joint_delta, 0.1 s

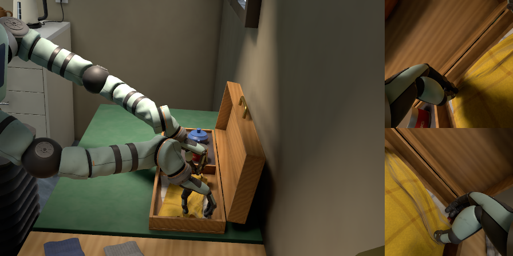R joints 63 25 -38 52 50 -67 51, 696 -173 819, -1 0 -100, 100 0 -1, 41, tips 13 12 104, 18 66 105, 4 66 105. L joints 75 13 -60 43 43 -60 75, 699 27 830, 14 0 -99, -99 0 -14, 0, tips 10 -39 102, 19 -41 105, 2 -43 105. Torso joints 237. Base. Camera 630 -1145 1483, 3 92 -40, 100 0 8

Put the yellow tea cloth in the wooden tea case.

R503503504508505488503499t500500500i500500500m500501500 Lt500501500i500500500m500501500 B500500500
